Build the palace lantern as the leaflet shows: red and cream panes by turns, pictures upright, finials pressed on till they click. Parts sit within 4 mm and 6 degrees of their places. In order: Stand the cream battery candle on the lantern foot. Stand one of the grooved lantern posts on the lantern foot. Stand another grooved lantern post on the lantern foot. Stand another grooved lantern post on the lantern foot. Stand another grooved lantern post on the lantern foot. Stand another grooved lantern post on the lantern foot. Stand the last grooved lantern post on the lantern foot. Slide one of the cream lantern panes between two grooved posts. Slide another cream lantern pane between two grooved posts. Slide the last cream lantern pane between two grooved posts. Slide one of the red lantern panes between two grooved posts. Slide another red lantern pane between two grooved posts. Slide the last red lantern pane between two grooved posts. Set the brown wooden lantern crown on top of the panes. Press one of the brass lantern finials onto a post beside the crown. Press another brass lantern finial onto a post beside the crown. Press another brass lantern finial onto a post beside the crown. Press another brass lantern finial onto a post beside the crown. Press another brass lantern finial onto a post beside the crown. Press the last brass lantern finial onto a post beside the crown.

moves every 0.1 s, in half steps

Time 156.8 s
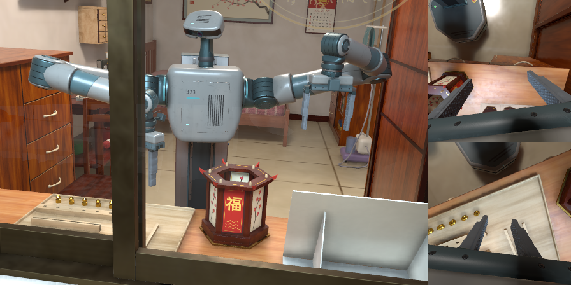C517 R446640584500600500579500438054e366554604 L593589594500600500600500505128e649544654

R388596550e408568574
R417576538e436554556
R447558526e461538535
R473534514
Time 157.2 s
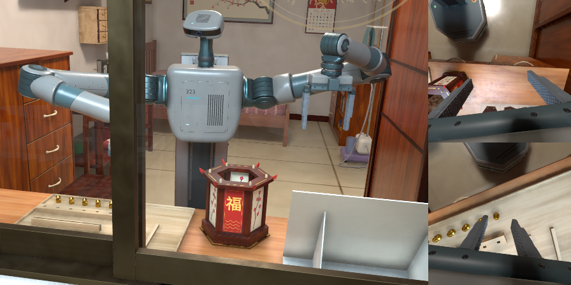C517 R432653590501600500579499438054e353563614 L593589594500600500600500505128e649543654

hold
hold
R497502503
hold
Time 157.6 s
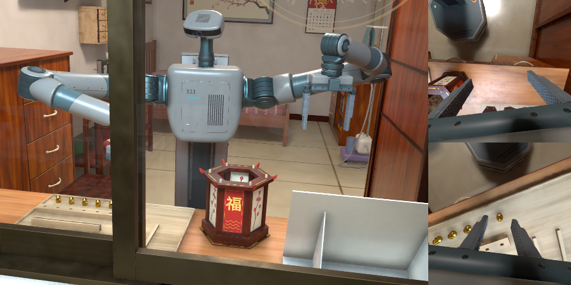C517 R430655590500600500579500438054e352565615 L593589594500600500600500505128e649543654

hold
R499498502
hold
R502498501
R503498500
hold
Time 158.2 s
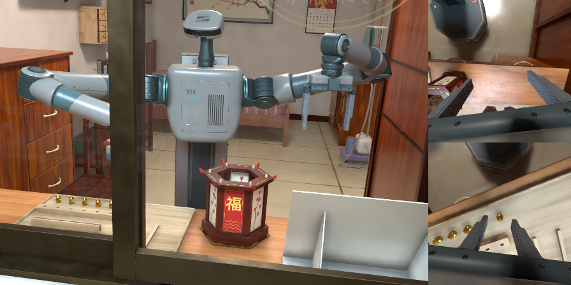C517 R430655590500600500579500438054e352565615 L593589594500600500600500505128e649543654

hold
hold
R499498502
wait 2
R499510502500500500478
R500524503
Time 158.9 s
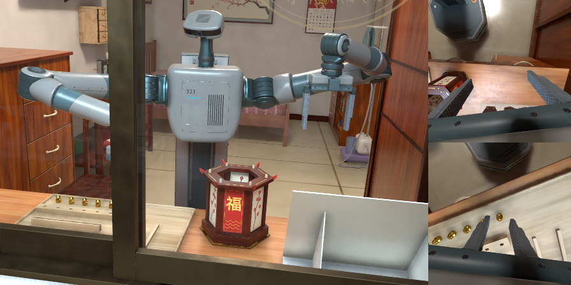C517 R431656590500600500579500438033e352565615 L593589594500600500600500505128e649543654

R500536503
R500538503
R499528502
R499516502
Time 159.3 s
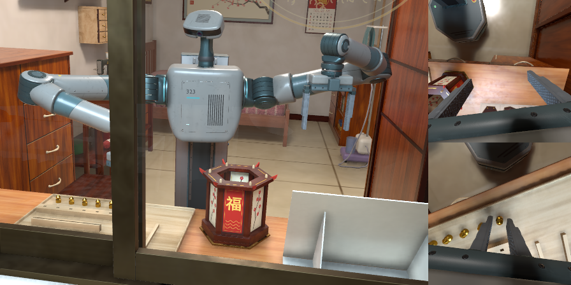C517 R431661590500600500579500438032e353568614 L593589594500600500600500505128e649543654

hold
hold
hold
hold
R499498502500500500468
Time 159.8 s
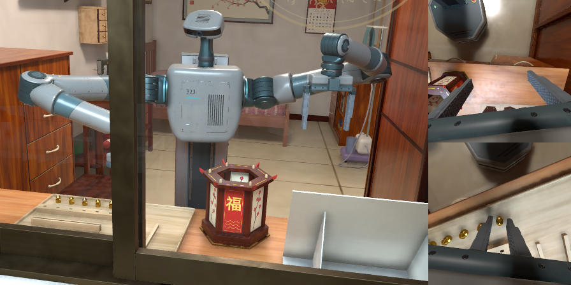C517 R431662590500600500579500438032e353568613 L593589594500600500600500505128e649543654

hold
hold
hold
R500492503
R500480503
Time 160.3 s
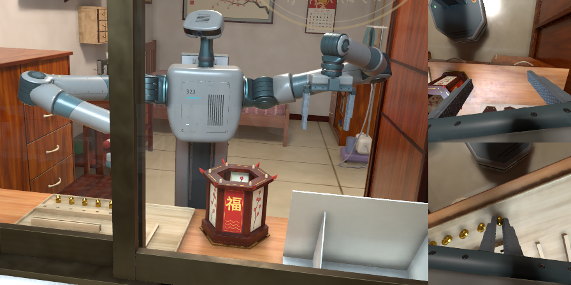C517 R430662590500600500579500438014e353568614 L593589594500600500600500505128e649543654

R506456499
R514428493e507460498
R535408480e527444480
R563400461e555434455
